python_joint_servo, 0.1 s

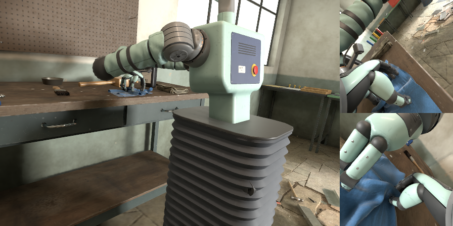R joints 84 16 -52 38 119 -78 -35, 619 38 893, 0 4 -100, 8 100 4, 1, tips 13 33 103, 19 45 105, 3 47 105. L joints 67 36 -45 86 110 -84 -10, 527 31 909, 0 -3 -100, -9 100 -3, 55, tips 12 -5 105, 18 -72 105, 4 -72 106. Torso joints 220. Base. Camera -452 797 1085, 67 -71 -23, -71 -70 9
right.servo_j([1.458, 0.273, -0.900, 0.662, 2.073, -1.368, -0.617])
right.gripper.move(0.001)
right.move_thumb(0.013, 0.033, 0.103)
right.move_index(0.019, 0.045, 0.105)
right.move_middle(0.003, 0.047, 0.105)
left.servo_j([1.166, 0.625, -0.787, 1.496, 1.917, -1.463, -0.167])
left.gripper.move(0.055)
left.move_thumb(0.012, -0.005, 0.105)
left.move_index(0.018, -0.072, 0.105)
left.move_middle(0.004, -0.072, 0.106)
torso.move(0.220)
base.move(0.000, 0.000, 0.000)

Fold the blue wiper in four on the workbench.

right.servo_j([1.456, 0.268, -0.900, 0.651, 2.071, -1.366, -0.626])
right.gripper.move(0.000)
right.move_thumb(0.015, 0.048, 0.097)
right.move_index(0.017, 0.035, 0.100)
right.move_middle(0.004, 0.042, 0.103)
left.servo_j([1.186, 0.600, -0.803, 1.475, 1.904, -1.465, -0.151])
left.gripper.move(0.053)
left.move_thumb(0.013, -0.007, 0.105)
left.move_middle(0.003, -0.071, 0.106)
